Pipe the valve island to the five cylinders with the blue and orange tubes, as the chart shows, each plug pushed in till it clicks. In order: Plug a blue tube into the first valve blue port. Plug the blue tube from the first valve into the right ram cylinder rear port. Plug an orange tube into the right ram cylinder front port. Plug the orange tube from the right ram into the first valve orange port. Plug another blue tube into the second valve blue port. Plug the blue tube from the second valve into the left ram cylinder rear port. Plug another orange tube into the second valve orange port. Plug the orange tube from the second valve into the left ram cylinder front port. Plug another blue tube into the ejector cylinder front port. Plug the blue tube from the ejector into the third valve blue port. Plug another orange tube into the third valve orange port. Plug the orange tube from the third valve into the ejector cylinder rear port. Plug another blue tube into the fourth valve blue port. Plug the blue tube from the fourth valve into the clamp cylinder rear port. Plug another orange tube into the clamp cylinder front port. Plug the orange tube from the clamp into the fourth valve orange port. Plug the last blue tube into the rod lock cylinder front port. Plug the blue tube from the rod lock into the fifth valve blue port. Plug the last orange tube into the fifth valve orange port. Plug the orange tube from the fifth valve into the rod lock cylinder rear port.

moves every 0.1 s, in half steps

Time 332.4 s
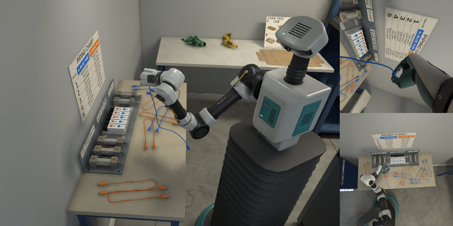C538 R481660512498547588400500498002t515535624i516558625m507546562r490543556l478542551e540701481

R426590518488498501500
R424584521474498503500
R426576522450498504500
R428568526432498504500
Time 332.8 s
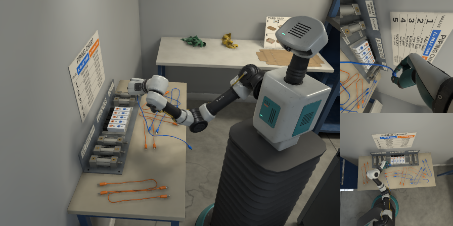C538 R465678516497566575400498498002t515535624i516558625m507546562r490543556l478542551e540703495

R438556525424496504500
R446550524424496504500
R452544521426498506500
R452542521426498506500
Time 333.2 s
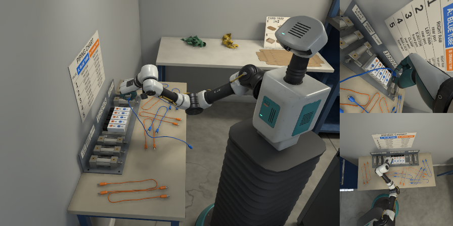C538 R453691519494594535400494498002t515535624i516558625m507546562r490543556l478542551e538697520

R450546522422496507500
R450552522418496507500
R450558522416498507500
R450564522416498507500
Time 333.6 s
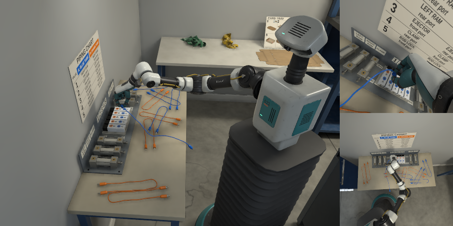C538 R443703522491598481400491500002t515535624i516558625m507546562r490543556l478542551e546685547

R456576521418498509500
R464588520427500510500
R475590515449502508500
R488582503475502507500
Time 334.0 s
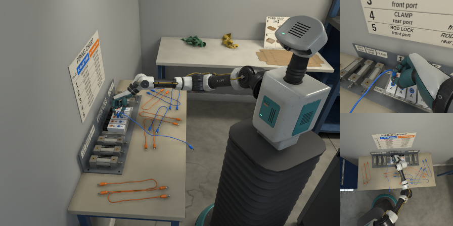C538 R436720524488581442401488505002t515535624i516558625m507546562r490543556l478542551e548684550

R498560496491500505500
R502538496498500502500
R502514498t503517494i502485494
Rt503511497i502492497
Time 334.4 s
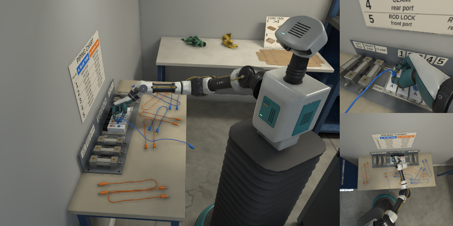C538 R436728524487579441401487505002t515535624i516558625m507546562r490543556l478542551e547688546

Rt503508498i501494498
hold
Rt502508497
Rt501509497
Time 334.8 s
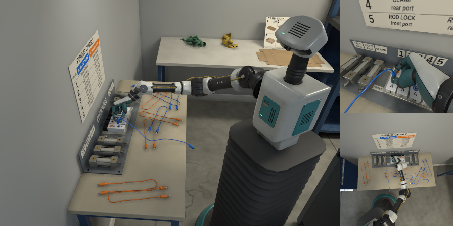C538 R436728524487579441401487505003t516534624i516559625m507546562r490543556l478542551e547688546

hold
hold
hold
hold
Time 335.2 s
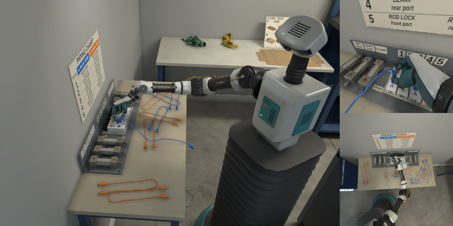C538 R436728524487579441401487505003t515534624i516559625m507546562r490543556l478542551e547688546

hold
hold
hold
hold
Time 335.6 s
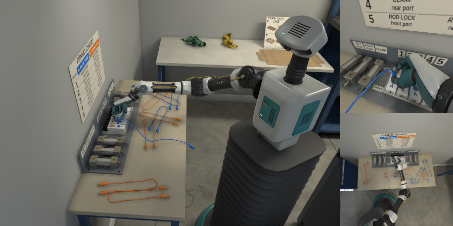C538 R436728524487579441401487505003t515534624i516559625m507546562r490543556l478542551e547688546

hold
hold
hold
hold
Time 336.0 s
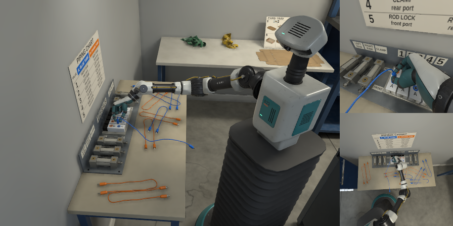C538 R436728524487579441401487505003t515534624i516559625m507546562r490543556l478542551e547688546

hold
hold
hold
hold
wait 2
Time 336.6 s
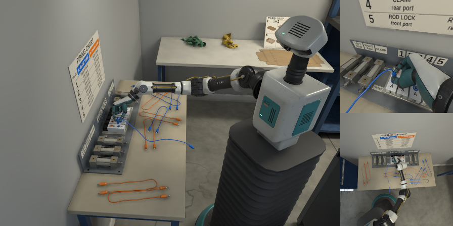C538 R436728524487579441401487505003t515534624i516559625m507546562r490543556l478542551e547688546

hold
hold
hold
hold
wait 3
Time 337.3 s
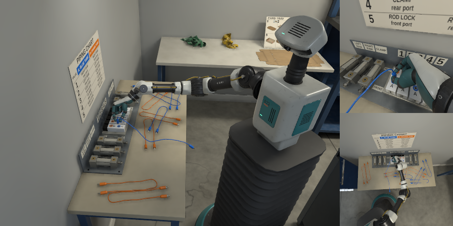C538 R436728524487579441401487505003t515534624i516559625m507546562r490543556l478542551e547688546

hold
hold
hold
hold
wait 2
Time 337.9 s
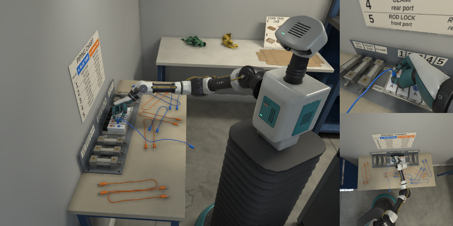C538 R436728524487579441401487505003t515534624i516559625m507546562r490543556l478542551e547688546

hold
hold
hold
hold
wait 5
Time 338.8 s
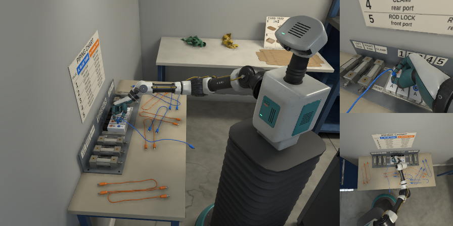C538 R436728524487579441401487505003t515534624i516559625m507546562r490543556l478542551e547688546

hold
hold
hold
hold
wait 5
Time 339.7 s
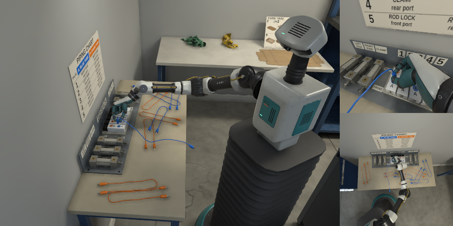C538 R436728524487579441401487505003t515534624i516559625m507546562r490543556l478542551e547688546

hold
hold
hold
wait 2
R502496500496500498500
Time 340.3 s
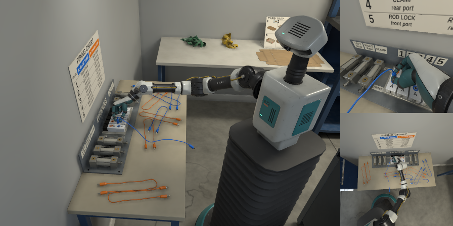C538 R436728524487579441401487505003t515534624i516559625m507546562r490543556l478542551e547688546

R502498500494500497500
R504500498491500495500
R506500497491500493500
R504498498489500493500
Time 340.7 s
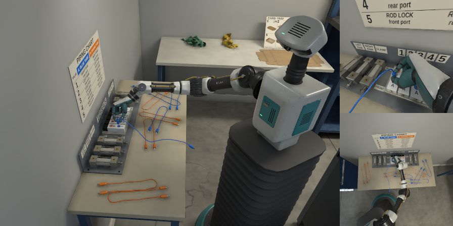C538 R436728524490576436401491506003t515534624i516559625m507546562r490543556l478542551e546687545

R504498500491500495500
hold
R504496500498500498500
hold
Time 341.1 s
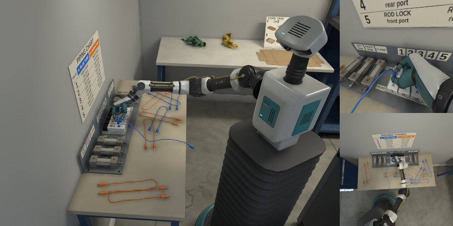C538 R436729524491574433400494506003t515534624i516559625m507546562r490543556l478542551e545687545

hold
hold
R504496498
hold
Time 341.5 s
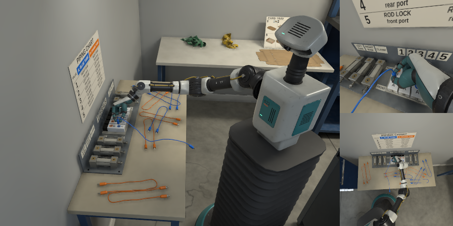C538 R436729524491574433400494506003t515534624i516559625m507546562r490543556l478542551e545687545

hold
hold
hold
hold
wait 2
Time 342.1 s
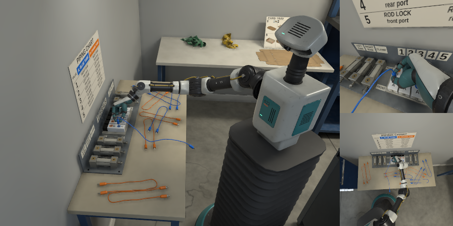C538 R436729524491574433400494506003t515534624i516559625m507546562r490543556l478542551e545687545

hold
hold
R504498498500500502500
R504500498
R506502497498500502500
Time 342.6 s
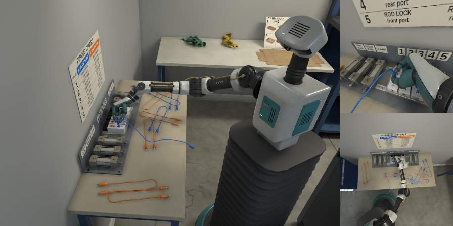C538 R436729524491574433400493506003t515534624i516559625m507546562r490543556l478542551e545687545

R504504498
R504506500t500509497i501494498
R504508498
R504508498
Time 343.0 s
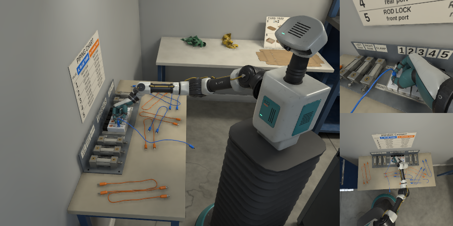C538 R436731524491573432400493506003t515535623i516559625m507546562r490543556l478542551e545688544

R504508498
R506510497t501510497i501490497
R506514497t501512496i502488496
R506514499t500513495i502486495
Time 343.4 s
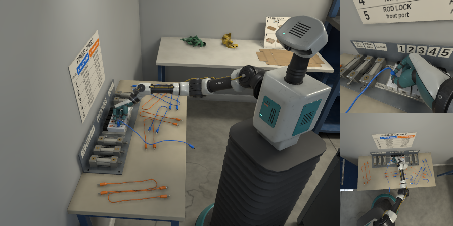C538 R437733524490573432400492506000t516537623i516559625m507546562r490543556l478542551e545688543

R504508498t500515495i502485494
R502496498500500500500t500517494i503482493
hold
hold
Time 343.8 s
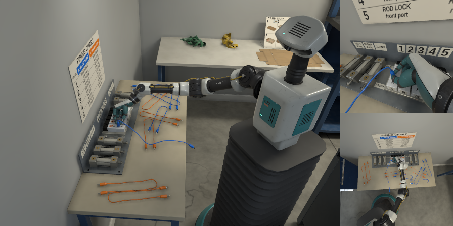C538 R437733524490573432400492506000t516537623i516558624m507546562r490543556l478542551e545688543

Rt500517493
hold
Rt502512495m500499501
Rt502512495i502487494
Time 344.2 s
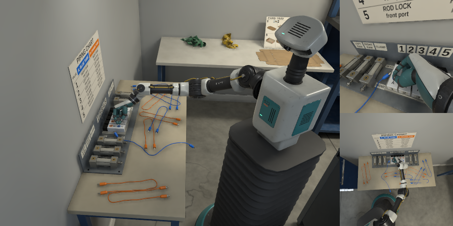C538 R436733524490573432400492506000t515543622i517552623m507545562r490543556l478542551e545688543

Rt502510496i502489496m500500499r500501499l500501499
Rt500497503i499504503m500499512r500497510l501497509
Rl501497509
R504496498502500500500t500499502i500501502
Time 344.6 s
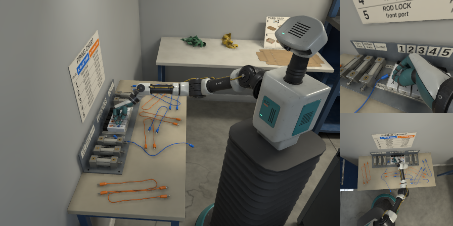C538 R436733524490573432400492506000t515540624i516556626m507543573r490540565l479539559e545688543

R504494498t500502500i501497500
Rt500494500i500502500
Rt500488500i499511500
hold
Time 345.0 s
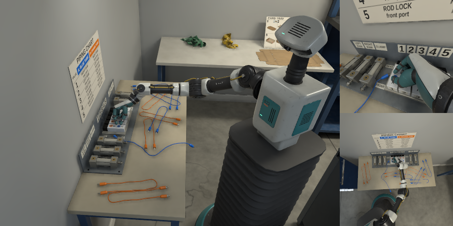C538 R437733524491573433400492506005t515532624i516561626m507544575r490540566l479539560e545688543

Rt500494500i499507500
hold
hold
R504494500500500498500
R502494500501500492500
